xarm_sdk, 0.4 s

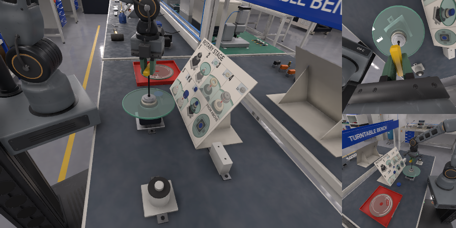R 351 -178 235, 0 -1 -100, 70 -72 1, 17. Base. Camera 51 -678 511, 50 60 -63, 80 -60 6
arm.set_servo_cartesian([350.8, -178.4, 235.3, 179.7, 0.2, 44.2])
arm.set_gripper_position(156)
base.move(0.0, 0.0, 0.0)

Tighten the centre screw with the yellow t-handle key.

arm.set_servo_cartesian([349.3, -177.4, 234.2, 179.5, -0.1, -4.3])
arm.set_gripper_position(4)
